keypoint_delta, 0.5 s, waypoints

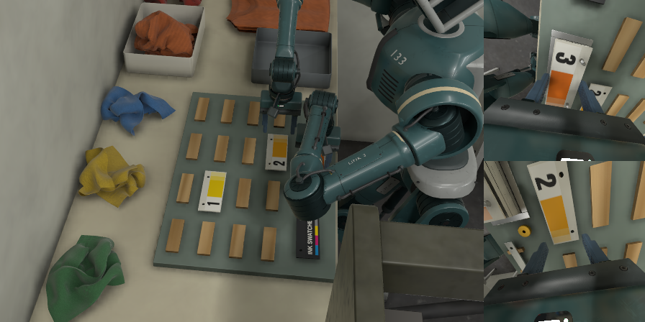R 125 1269 1339, 0 100 1, -100 0 8, 66. L 211 1255 1192, -1 100 0, -99 -1 11, 57. Base. Camera 1334, 1 72 69, 100 -2 0

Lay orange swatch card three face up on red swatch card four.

R500500500 L500505500489501501511501499 B500500500
